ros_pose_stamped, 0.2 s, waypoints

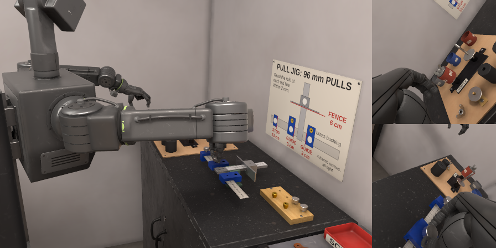R 557 -94 81, 0 0 -100, 16 99 1, 7, tips 12 25 104, 13 53 105, 5 37 55, -8 33 49, -18 33 44. L 513 380 160, 32 12 -94, -90 36 -26, 53, tips 12 -6 104, 20 -72 105, 5 -72 106, -8 -34 56, -18 -33 50. Base. Camera -132 -866 561, 55 77 -33, 81 -58 2
right_pose: {position: {x: 0.5571, y: -0.0941, z: 0.0806}, orientation: {x: 0.083, y: 0.997, z: 0.003, w: 0.001}}
right_gripper: {position: 0.0072}
right_thumb: {thumb_x: 0.0121, thumb_y: 0.0251, thumb_z: 0.1041}
right_index: {index_x: 0.0132, index_y: 0.0526, index_z: 0.1052}
right_middle: {middle_x: 0.0051, middle_y: 0.0371, middle_z: 0.0547}
right_ring: {ring_x: -0.0077, ring_y: 0.0334, ring_z: 0.0488}
right_little: {little_x: -0.0176, little_y: 0.0327, little_z: 0.0443}
left_pose: {position: {x: 0.5129, y: 0.3798, z: 0.1604}, orientation: {x: -0.565, y: 0.807, z: -0.044, w: 0.168}}
left_gripper: {position: 0.0534}
left_thumb: {thumb_x: 0.0124, thumb_y: -0.0061, thumb_z: 0.1045}
left_index: {index_x: 0.0198, index_y: -0.0722, index_z: 0.1053}
left_middle: {middle_x: 0.0054, middle_y: -0.0721, middle_z: 0.1056}
left_ring: {ring_x: -0.0080, ring_y: -0.0337, ring_z: 0.0557}
left_little: {little_x: -0.0178, little_y: -0.0329, little_z: 0.0502}
base: {forward: 0.0000, left: 0.0000, turn_left: 0.000}

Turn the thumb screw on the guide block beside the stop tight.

right_pose: {position: {x: 0.5579, y: -0.0947, z: 0.0816}, orientation: {x: 0.227, y: 0.974, z: 0.001, w: 0.000}}
right_gripper: {position: 0.0000}
right_thumb: {thumb_x: 0.0165, thumb_y: 0.0553, thumb_z: 0.0903}
right_index: {index_x: 0.0190, index_y: 0.0224, index_z: 0.0894}
right_middle: {middle_x: 0.0051, middle_y: 0.0382, middle_z: 0.0527}
right_ring: {ring_x: -0.0078, ring_y: 0.0335, ring_z: 0.0484}
right_little: {little_x: -0.0176, little_y: 0.0337, little_z: 0.0433}
left_pose: {position: {x: 0.5129, y: 0.3789, z: 0.1608}, orientation: {x: -0.565, y: 0.807, z: -0.044, w: 0.168}}
left_gripper: {position: 0.0541}
left_thumb: {thumb_x: 0.0125, thumb_y: -0.0050, thumb_z: 0.1046}
left_index: {index_x: 0.0198, index_y: -0.0724, index_z: 0.1053}
left_middle: {middle_x: 0.0054, middle_y: -0.0723, middle_z: 0.1056}
left_little: {little_x: -0.0177, little_y: -0.0332, little_z: 0.0490}
base: {forward: -0.0004, left: 0.0001, turn_left: 0.000}
